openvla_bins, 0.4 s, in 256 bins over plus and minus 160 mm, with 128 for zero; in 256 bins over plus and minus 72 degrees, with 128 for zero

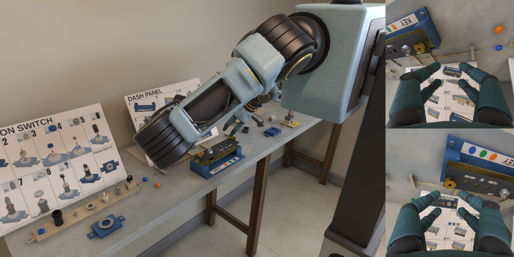R 162 1 1171, -43 63 65, -52 41 -75, 32, tips 19 -24 131, 19 24 131, -19 24 131, -19 -25 131. L -47 58 1014, -9 56 83, -90 31 -31, 32, tips 19 24 131, 19 -24 132, -19 -24 131, -19 25 131. Base. Camera 1454, 1 -90 -44

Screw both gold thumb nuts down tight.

124 138 130 117 104 75 74 128 128 128 128 128 128 128 128 128 128 128 128 140 130 132 123 86 71 72 128 128 128 128 128 128 128 128 128 128 128 128 128 128 128
